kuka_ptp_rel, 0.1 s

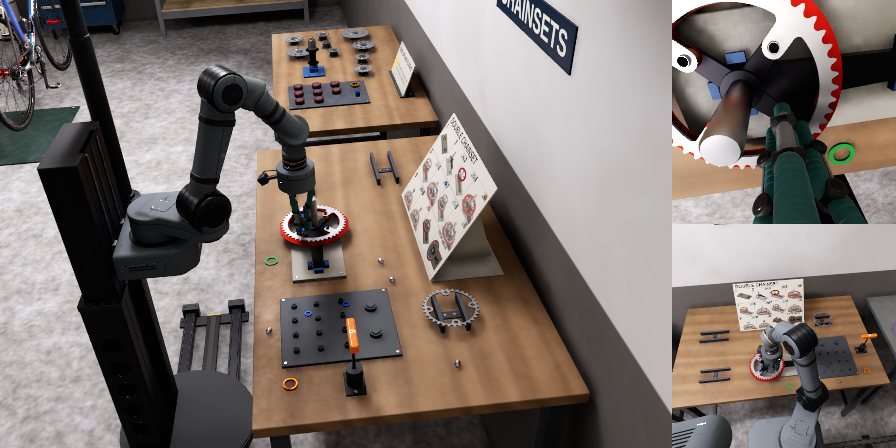R joints 29 -61 13 130 -11 43 -14, 423 73 53, 0 1 -100, 58 -82 -1, 16. Torso joints 722. Base. Camera 448 -1403 1070, 4 82 -57, 100 -8 -5

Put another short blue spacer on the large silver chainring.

GRIP(31.4)
